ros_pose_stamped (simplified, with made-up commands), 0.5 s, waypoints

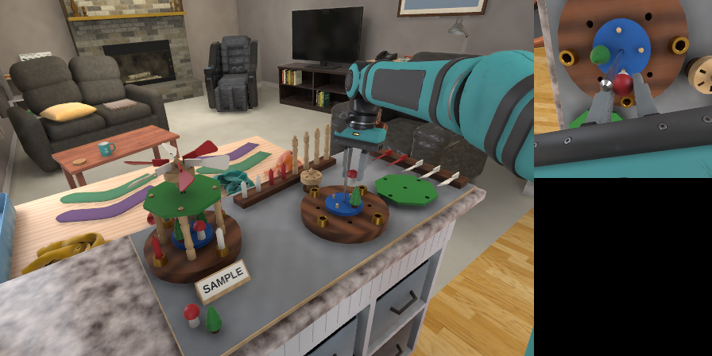R 519 -356 983, -2 16 -99, 99 13 0, 26. Camera 177 256 1350, 64 -60 -48, -70 -71 -5
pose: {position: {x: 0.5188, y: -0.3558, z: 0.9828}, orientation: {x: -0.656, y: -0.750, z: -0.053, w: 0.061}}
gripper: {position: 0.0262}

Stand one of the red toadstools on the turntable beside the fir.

pose: {position: {x: 0.5180, y: -0.3560, z: 0.9659}, orientation: {x: -0.641, y: -0.764, z: -0.051, w: 0.061}}
gripper: {position: 0.0187}
